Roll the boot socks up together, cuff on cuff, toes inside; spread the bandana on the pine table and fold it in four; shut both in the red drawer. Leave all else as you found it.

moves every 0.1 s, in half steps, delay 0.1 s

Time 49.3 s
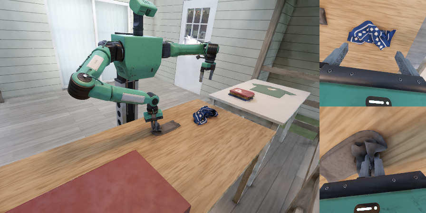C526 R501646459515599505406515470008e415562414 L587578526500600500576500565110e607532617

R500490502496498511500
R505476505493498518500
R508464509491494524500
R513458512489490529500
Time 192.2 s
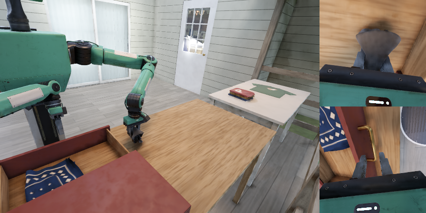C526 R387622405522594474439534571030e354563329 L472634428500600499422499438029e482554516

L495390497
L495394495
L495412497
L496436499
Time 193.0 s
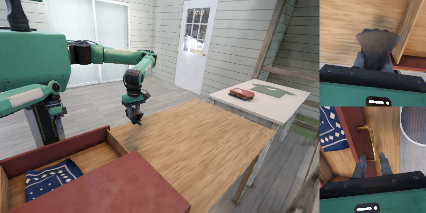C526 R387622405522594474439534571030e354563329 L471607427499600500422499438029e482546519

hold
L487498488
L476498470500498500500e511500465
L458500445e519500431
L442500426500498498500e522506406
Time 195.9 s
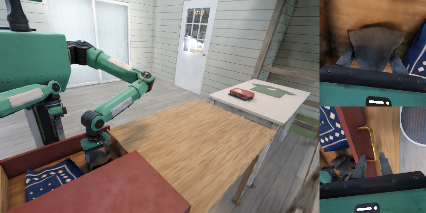C526 R387622405522594474439534571030e354563329 L436643385500600500424500435075e480568464

L498486500
L498472500
L505460505
L511456512
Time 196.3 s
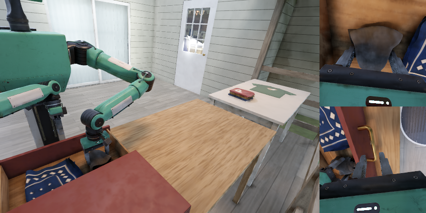C526 R387622404522594474439534571030e354563329 L436640385500600500424500435075e480567464

L518456519
L525458523
L520442520
L517422515e512458518
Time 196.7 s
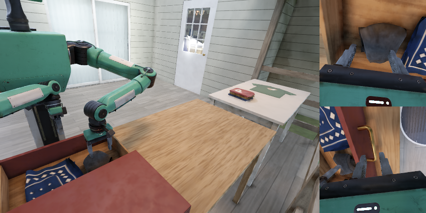C526 R387622405522594474439534571030e354563329 L441630389500600500424500435075e483561471

L517410515e512452520
L523410522e513452532
L538416535
L552426547
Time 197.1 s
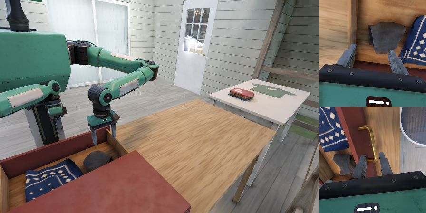C526 R387622404522594474439534571030e354563329 L444615392500600500424500435075e486553475

L557432552
L555434550
L547444541
L533460530
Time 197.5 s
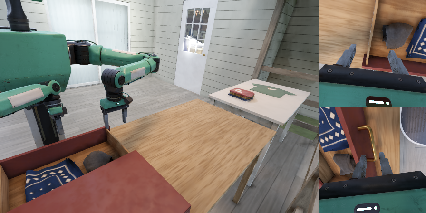C526 R387622405522594474439534571030e354563329 L456600402500600499424500435075e487546490

L515478515
hold
hold
hold
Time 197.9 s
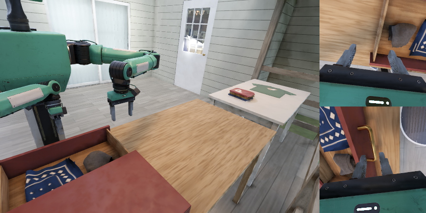C526 R387622405522594474439534571030e354563329 L461595406500600500424500435075e487543495

hold
hold
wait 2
R500516498
R503534493
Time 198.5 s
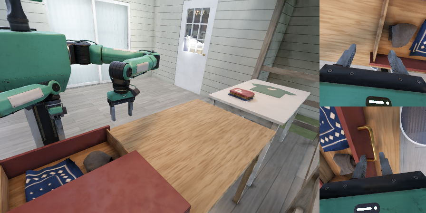C526 R387623404522594474439534571030e354564329 L461595406500600500424500435075e487543495

R506550489
R507556486
R508548488
R506534491
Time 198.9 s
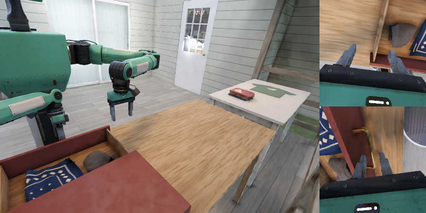C526 R389632402522594474439534571030e352567329 L461595406500600500424500435075e487543495

R501518496
hold
hold
R498498500500500500470
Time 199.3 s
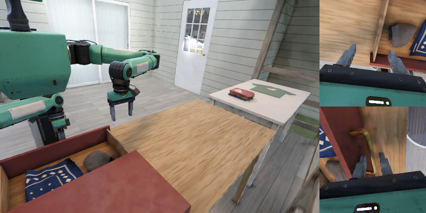C526 R390636401522594474439534571030e350569328 L461595406500600500424500435075e487543495

hold
hold
R496498501
R500498498
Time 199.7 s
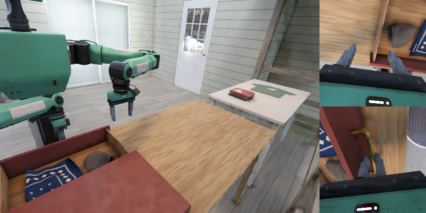C526 R390636401522594474438534571012e350569328 L461595406500600500424500435075e487543495

R509498484
R526498466
R546498444 L498498500
R560498425
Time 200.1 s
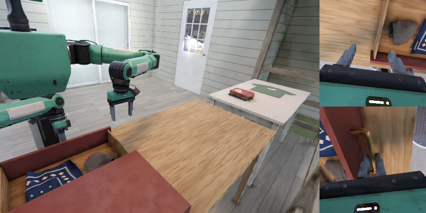C526 R393636397522594474438533571012e349568327 L461595407500600500424500435075e487543495

R567498417
R568498415
R566498415
R568498415e489474486
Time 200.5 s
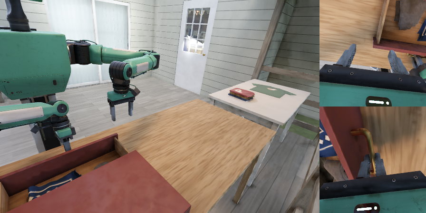C526 R407636382522594475437533571012e344562322 L461595407500600500424500435075e487543495

R564498415
R564498415
R561498420
R555498428
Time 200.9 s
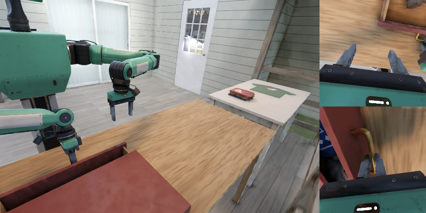C526 R421636366522594475437533571012e342558320 L461595407500600500424500435075e487544495

R541498443
R528498456
R516498470
R511498475
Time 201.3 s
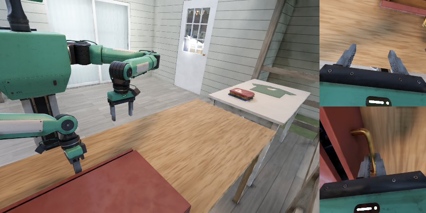C526 R429636356522594475437533571012e343557320 L461595407500600500424500435075e487544495

R507498482
R503498485
R500498488
R500498488
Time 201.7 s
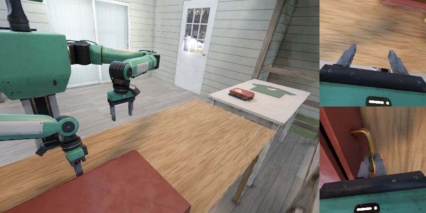C526 R431636354522594475438533571012e343557320 L461595407500600500424500435075e487544495

hold
R498498490
R498498490
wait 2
R496498493
R496498493498504498518
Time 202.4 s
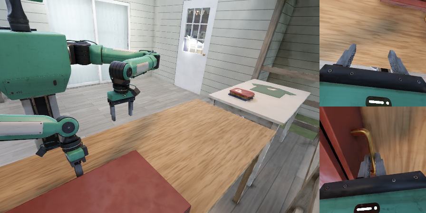C526 R431636354522594475438533571012e343557320 L461595407500600500424500435075e487544495

hold
hold
hold
R496496503
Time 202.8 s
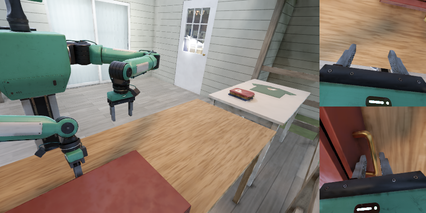C526 R431636352522594474439534571030e343557320 L461595406500600500424500435075e487544495

R493484506
R489464508500500500506
R483434518
R477412525500500500521
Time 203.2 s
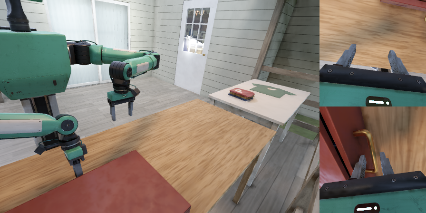C526 R430632353522594474439534571036e343555319 L461595406500600500424500435075e487544495

R473396530e494440489
R473394530500500500525
R473392530
R475402528500500502512
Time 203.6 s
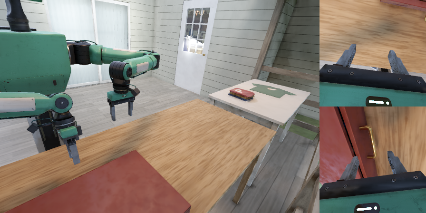C526 R425610360523594474439535571081e341541317 L461595406500600500424500435075e487544495

R480422520
R485450515
R491474508
hold
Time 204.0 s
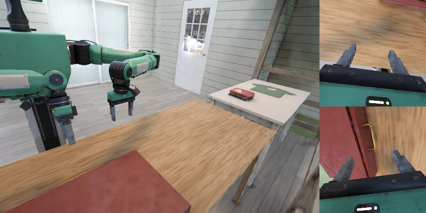C526 R422597364522594474439534571090e340535317 L461595407500600500424500435075e487544495

hold
hold
hold
hold
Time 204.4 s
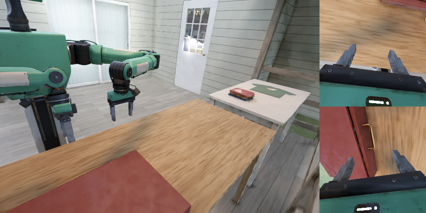C526 R422596364522594474439534571090e341534317 L461595406500600500424500435075e487544495

hold
hold
hold
hold
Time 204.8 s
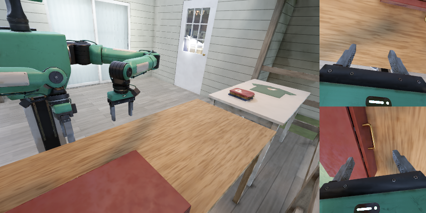C526 R422596364522594474439534571090e341534317 L461595406500600500424500435075e487544495

hold
hold
hold
hold
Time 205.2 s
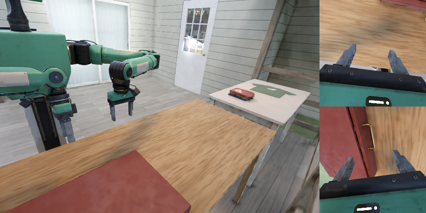C526 R422596364522594474439534571090e341534317 L461595406500600500424500435075e487544495

done
